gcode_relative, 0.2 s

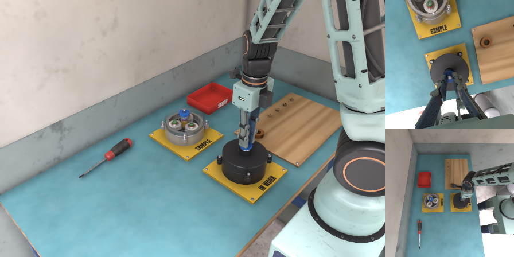R 351 -111 988, 1 0 -100, -1 -100 0, 18. Base. Camera -57 525 1583, 56 -57 -60, -72 -69 -1

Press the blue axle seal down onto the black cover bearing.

G91 G1 X0.0 Y-0.3 Z-9.0
